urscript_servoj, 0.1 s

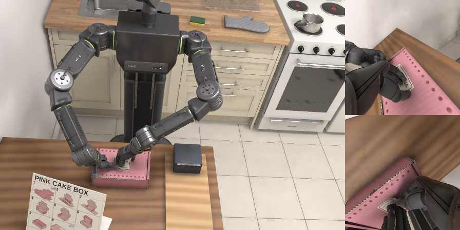R joints 87 27 -118 63 135 -77 109, 516 -114 911, -33 84 -44, -30 -53 -79, 0, tips 13 35 105, 14 45 106, 6 38 53, -9 36 47, -18 35 43. L joints 87 13 -112 80 112 -43 -33, 481 -57 903, -9 14 -99, 0 99 14, 22, tips 12 -21 105, 18 -56 105, 3 -57 104, -10 -58 102, -23 -60 92. Torso joints 771. Base. Camera 1398 -13 2148, -69 9 -72, 2 99 10
servoj([1.5167, 0.4789, -2.0611, 1.0938, 2.3510, -1.3472, 1.8976]) # right
rq_move(255) # right
set_thumb([0.013, 0.035, 0.105]) # right
set_index([0.014, 0.045, 0.106]) # right
set_middle([0.006, 0.038, 0.053]) # right
set_ring([-0.009, 0.036, 0.047]) # right
set_little([-0.018, 0.035, 0.043]) # right
servoj([1.5162, 0.2263, -1.9519, 1.3924, 1.9593, -0.7549, -0.5815]) # left
rq_move(184) # left
set_thumb([0.012, -0.021, 0.105]) # left
set_index([0.018, -0.056, 0.105]) # left
set_middle([0.003, -0.057, 0.104]) # left
set_ring([-0.010, -0.058, 0.102]) # left
set_little([-0.023, -0.060, 0.092]) # left
set_torso([0.771])
set_base([0.000, 0.000, 0.0000])

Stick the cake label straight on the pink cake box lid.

servoj([1.5139, 0.4728, -2.0584, 1.0767, 2.3531, -1.3558, 1.8910]) # right
set_thumb([0.013, 0.033, 0.105]) # right
set_index([0.014, 0.047, 0.106]) # right
servoj([1.5107, 0.2235, -1.9546, 1.3860, 1.9591, -0.7569, -0.5852]) # left
rq_move(177) # left
set_index([0.018, -0.058, 0.105]) # left
set_middle([0.003, -0.058, 0.105]) # left
set_ring([-0.011, -0.058, 0.102]) # left
set_base([0.000, 0.000, 0.0001])
